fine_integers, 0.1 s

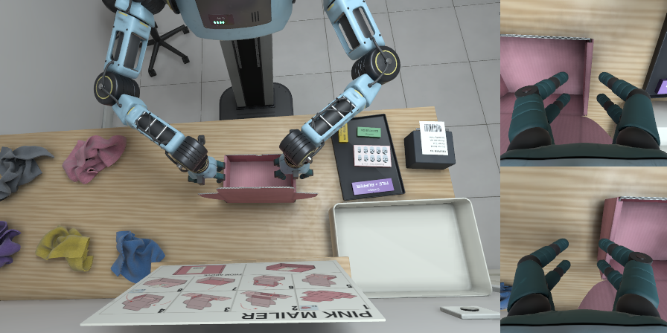R 512 -123 901, 0 0 -100, 0 100 0, 41, tips 19 -29 131, 19 29 131, -19 29 131, -19 -29 131. L 512 142 901, 0 0 -100, 1 100 0, 42, tips 19 29 131, 19 -29 131, -19 -29 131, -19 29 131. Base. Camera 745 79 1793, -27 -8 -96, 3 100 -9
51232,-12274,90094,28,31402,3,4092,1884,-2854,13121,1857,2858,13072,-1857,2915,13122,-1857,-2901,13115,51194,14182,90141,114,31393,-32,4163,1874,2862,13077,1857,-2920,13110,-1857,-2886,13101,-1857,2892,13098,0,0,0

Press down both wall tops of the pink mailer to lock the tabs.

51222,-12256,90060,22,31404,6,4086,1883,-2874,13124,1857,2800,13079,-1857,2851,13155,-1857,-2936,13120,51217,15535,90477,122,31404,-23,4135,1872,2859,13081,1857,-2932,13103,-1857,-2856,13121,-1857,2890,13105,-3,4,0
